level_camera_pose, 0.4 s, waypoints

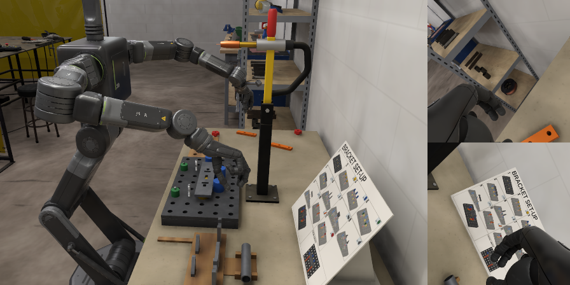R 56 496 884, 23 93 -29, 94 -15 30, 21, tips 15 29 125, 24 65 125, 6 64 125, -10 40 66, -22 39 60. L 175 570 1807, 0 100 2, -44 2 -90, 36, tips 15 -21 124, 24 -72 126, 6 -72 125, -10 -40 66, -21 -39 60. Base. Camera 670, 0 39 92, 100 0 0
R514624471523593471594485530021t500500500i500500500m500500500r500500500l500500500 L544643702500600502456502410036t500500500i500500500m500500500r500500500l500500500 B500500500

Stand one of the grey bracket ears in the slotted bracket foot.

R505632473500600500600500493021t500500499r500499499 L544642702500600502456502410036t500500501
